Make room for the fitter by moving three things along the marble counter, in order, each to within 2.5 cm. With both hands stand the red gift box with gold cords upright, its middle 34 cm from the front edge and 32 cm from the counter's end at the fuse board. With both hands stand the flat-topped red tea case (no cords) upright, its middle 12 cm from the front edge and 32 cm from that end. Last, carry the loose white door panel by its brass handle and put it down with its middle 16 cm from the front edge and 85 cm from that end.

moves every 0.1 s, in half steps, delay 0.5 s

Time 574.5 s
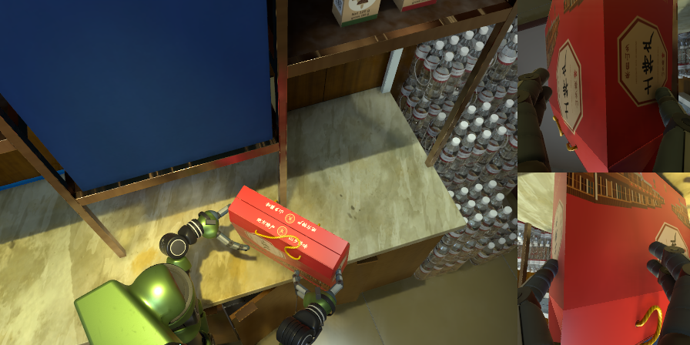C559 R531833355503554584401513496106t500437645i512560646m488560646e494867250 L475839399594533507500479598126t500572646i512429647m488429647e433868305

R592494553503468499500 L606492481507498497500
R579494554501468498500 L596492484507496497500
R568492557502468497500 L590492487506496499500t500470506
R562492559504470498500 L586492489506496499500
R559494563503470499500 L585490494506496499500
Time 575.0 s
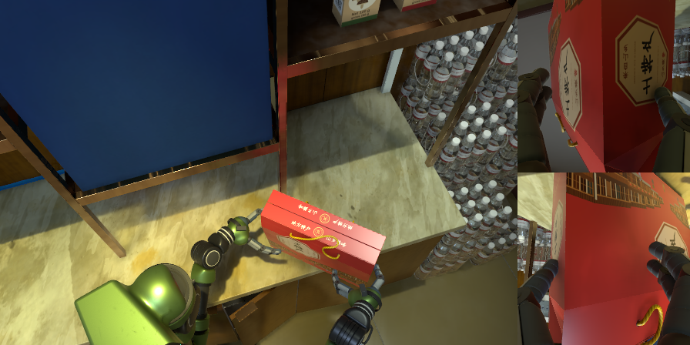C559 R559833359493554584402513484106t500438645i512560646m488560646e508862257 L497839396594530515491480598125t500572646i512429647m488429647e422866298

R559494567503470499500 L588490498506496499500t500471507
R562494574501470498500t500531502 L592490503507494500500
R565494583501468498500 L595490508507490500500
R564494592503470499500 L597490516507490500500
R558494598503472499500 L597490527507490500500t500470506
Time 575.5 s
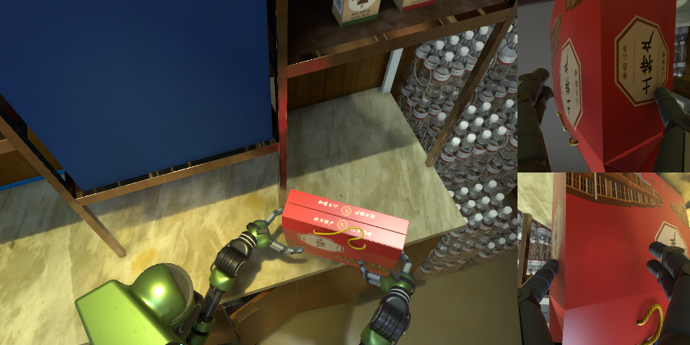C559 R578833368482553583405513471105t500438645i512560646m488560646e523854265 L511839397592529527479479596125t500571646i512429647m488429647e417867305

R542494604504480498500 L588490548506492502500
R514494610504490498500 L572490576507494504500
R482494608502500497500 L549490589507492507500
R448496598503504495500 L521490585506490509500
R431496579503502495500t500530502 L502490563505488510500
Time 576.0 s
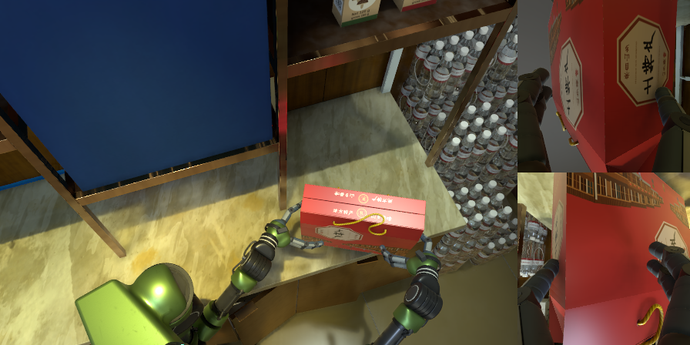C559 R594833382472553580410513459105t500438645i512560646m488560646e535842274 L524839401587529540465479591126t500573646i512429647m488429647e421869314

R428496558 L496490536505488510500t500472506
R440500540 L501496513506492509500t500472506
R454510527501488498500 L510506499506498506500t500472506
R464520519 L516514494t500472506
R467522517 L519518496t500472506
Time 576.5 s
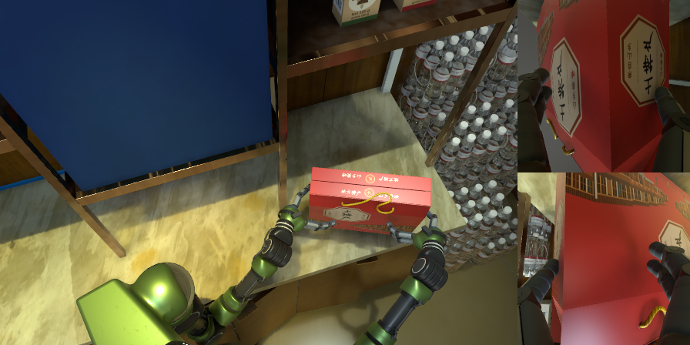C559 R599833401474553581409515462105t500438645i512560646m488560646e541826285 L531840418579531553452477585125t500572646i512429647m488429647e436869326

R468522520 L520518499t500472505
R470516524 L522512503
R474512526t500530502 L522510507505512503500t500470506
R474510529 L522510510
R473512530 L521510511
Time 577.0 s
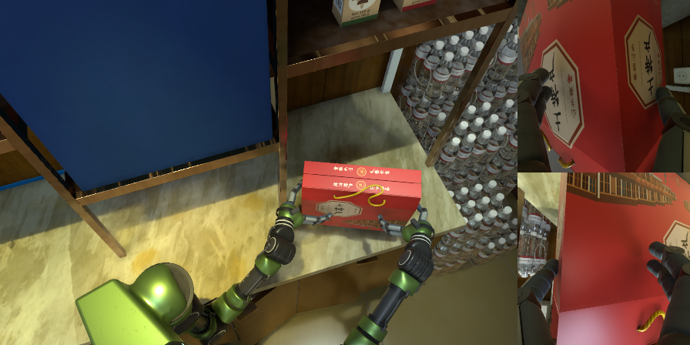C559 R595836406476552582409516463105t500438645i512560646m488560646e537826288 L528843423571534561444476579126t500573646i512429647m488429647e438869328

R473512530 L521512511t500468507
R471510526500490500500 L520510510
hold
R467504514 Lt500467507
hold
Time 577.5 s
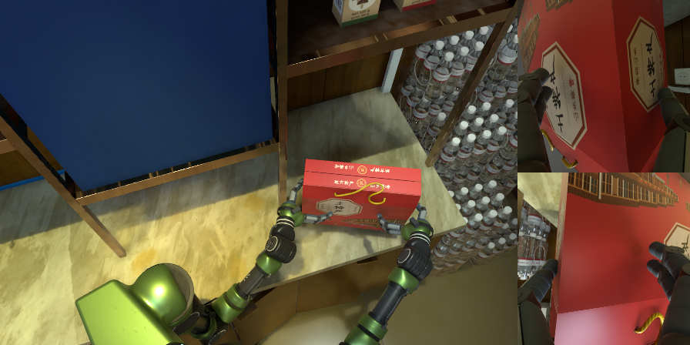C559 R595839409476552582409517463106t500437645i512560646m488560646e538824290 L529845426572533561444474579126t500575645i512429647m488429647e438869328

hold
Lt500466507
Rt500529503i500503500m500503500 Lt500468509i500497500m500497500
R473502509 L510502492t500470509
R480500506t500529503 L504502493t500471508
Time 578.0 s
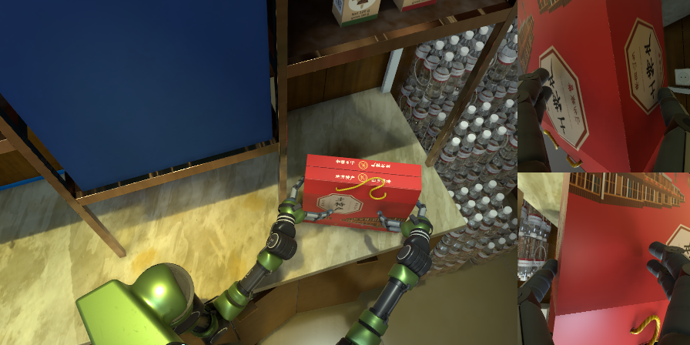C559 R596840412476552582409517463106t500437645i512560646m488560646e539820292 L530846429572533561445473579126t500574645i512429647m488429647e439869329

R488500504t500529503 L497502493
R492500502 L493502496t500472507
R496500502 L489502495t500474507
R497502501t500524502 L486502496t500476506
R500502500t500521502 L486502496t500480505
R502504497t500517501 L485502497t500485503
Rt500513501 Lt500490502
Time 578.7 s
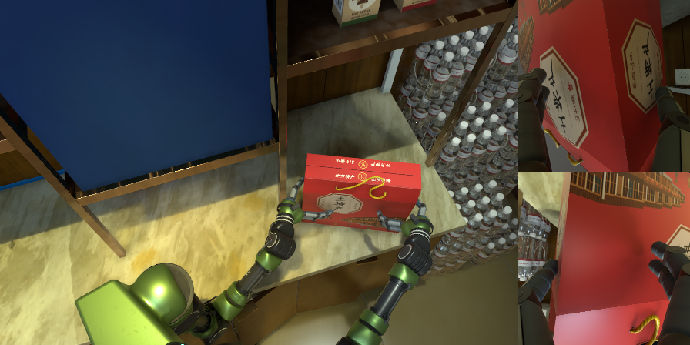C559 R597840412476552582409517463108t500438646i512563646m488563646e539818292 L529846429572533561445473579126t500572647i512426647m488426647e439869329

Rt500510501 Lt500495501
R492504495t500506501 Lt500500499
Rt500504500 Lt500503499
Rt500502500 L498498496t500506498
Rt500501500 Lt500507498
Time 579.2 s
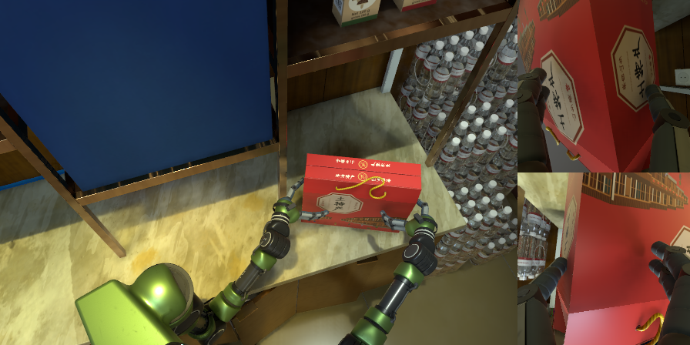C559 R599840413474551582410517461098t500448648i512563646m488563646e542813293 L526846429574533559447473580118t500561651i512426647m488426647e437869328

Rt500499500 Lt500509497
Rt500497499 Lt500510497
Rt500494499i500501500m500501500 Lt500508497
Rt500485499i500509500m500509500 L499498490501498503500
R499496494t500485499 L495498478
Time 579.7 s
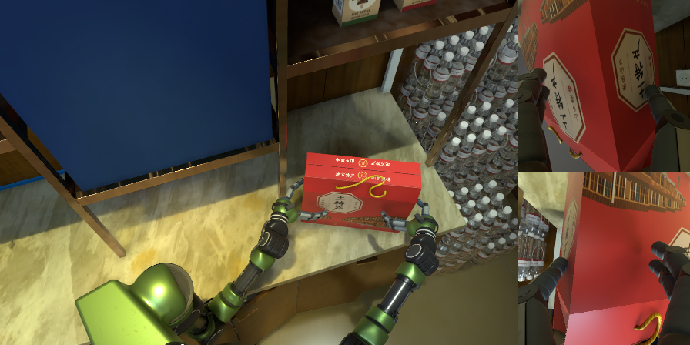C559 R599840413473552581410517459099t500446648i512563646m488563646e543812293 L525847429574533558448473581120t500563650i512426647m488426647e436869327

R499494490500498500500t500489499i500506500m500506500 L490496460501496506500
R500492488503498499500t500495499 L482494443501494510500
R499488483503496499500 L472492422500490514500
R501486477504496498500 L460488407501488520500
R503480466504494498500 L455482401501486534500
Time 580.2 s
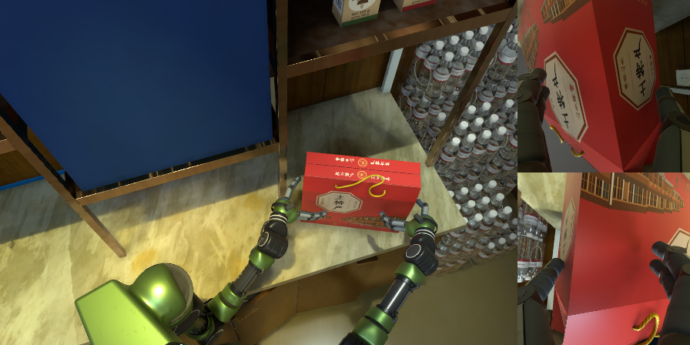C559 R599841413472552581410517459116t500435647i512568647m488568647e542812293 L525847428574534559448473581126t500575646i512426647m488426647e436869327

R504472454507492497500 L455474401503484550500
R502468446508490495500 L481464416501484560500
R501468443508490495500 L512456434498486565500
R498468444508492495500 L542448454491490568500
R496468445508492495500 L560444467485492571500t500498500i500503500m500503500
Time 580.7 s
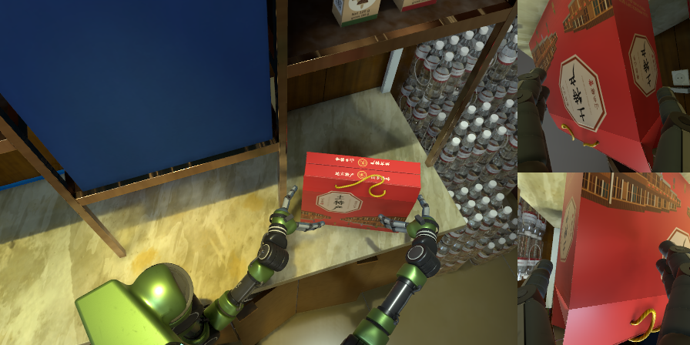C559 R599839411471551581411517457126t500428646i512572646m488572646e543814292 L521846417568539562446469578126t500575645i512426647m488426647e431870322

R490466450508492495500 L567442477479492572500t500495502i500504501m500504501
R483464453506490494500 L571440482476492573500t500498500i500501500m500501500
R472462463507488493500 L572436485473492571500t500495502i500503501m500503501
R464458471507488493500 L573434488470494571500t500501499i500500499m500500499
R456458483507488493500 L569434490468494567500t500497501i500503501m500503501
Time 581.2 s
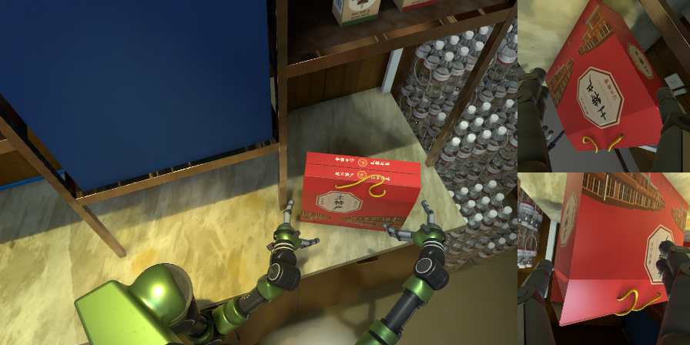C559 R600834401468549581414522453126t500428646i512572646m488572646e543823286 L518840402542560568455449573126t500575645i512426647m488426647e440869326

R448458492505488492500 L563436491464494562500t500502499i500498499m500498499
R446462498507488490500 L556440491465496554500t500502499
R447464501505488492500 L548446493467496547500i500498499m500498499
R453470503505488492500 L538454494470498538500
R457474503503490492500 L529462495475498531500
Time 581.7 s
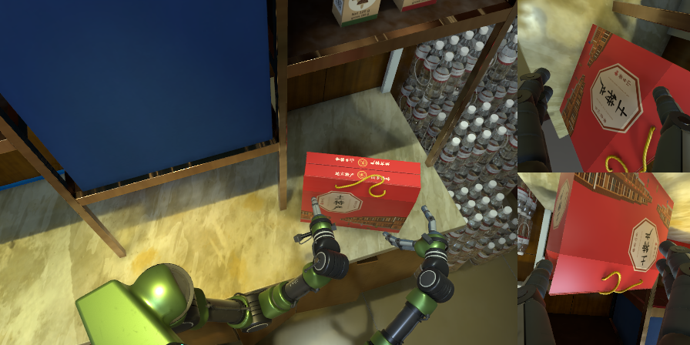C559 R596826392464546582419529449126t500428646i512572646m488572646e541831280 L533827398496583555481445582123t500571647i512430647m488430647e485851337

R470482502 L519474496481498521500
R483488501502496497500
hold
hold
hold
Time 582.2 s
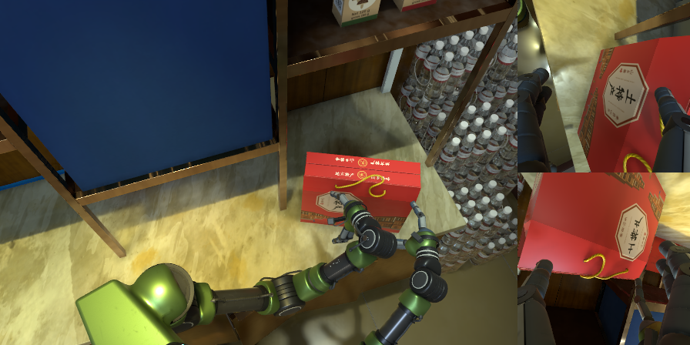C559 R586819392461545580425536444126t500428646i512572646m488572646e538833280 L543817396464587534495462592126t500572646i512428647m488428647e503831343

hold
hold
hold
R498498499
hold
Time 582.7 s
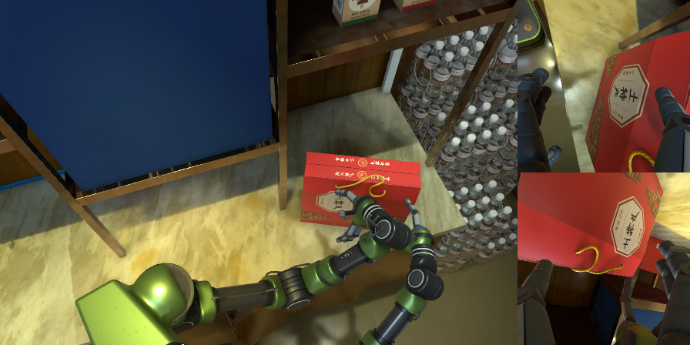C559 R583817393460545580428538442126t500428646i512572646m488572646e538834281 L545814396457586528497468595126t500573646i512428647m488428647e506827344

hold
R498500499 L497500501
R498506499e503504502 L497506501e501506503
R498516499e503514502 L498518499e502516501
R497530498e503528502 L497530498e502530501
R497542498e502540501 L498544499e500542500
R497554498e502548501 L498554499e500552500
R498562499e500554500 L498564499e497558501
R498562499e502554501 L497564498e498558499
R498558499e502552501 L497560498e500556500
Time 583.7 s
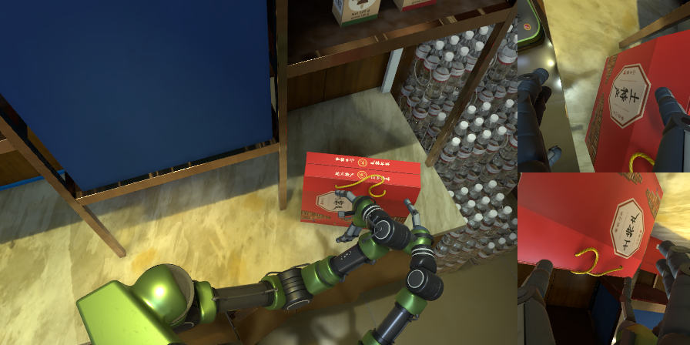C559 R583819393460545580428538442126t500428646i512572646m488572646e538835281 L545816396457586528497467594126t500573646i512428647m488428647e506828344

R497552498e503550502 L497552498e502552501
R497552498e503550502 L499550497e502550501
R497550498e503550502 L499548497e503550502
R498552499e503550502 L498552499e502552501
R499554497e503552502 L498554499e502554501
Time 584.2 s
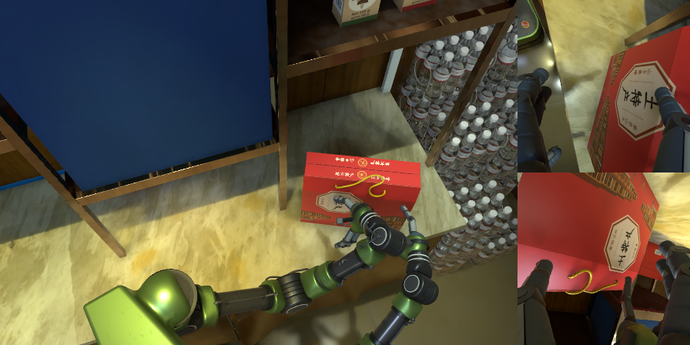C559 R583832393460545580428537442126t500428646i512572646m488572646e538847280 L545829396457586528497467595126t500573646i512428647m488428647e505841344

R499554497e503552502 L498556499e500556500
R498552499e503552502 L498554499e502554501
R497552498e503552502 L498554499e502554501
R497552498e503552502 L498552499e502554501
R497554498e503552502 L497552498e502554501
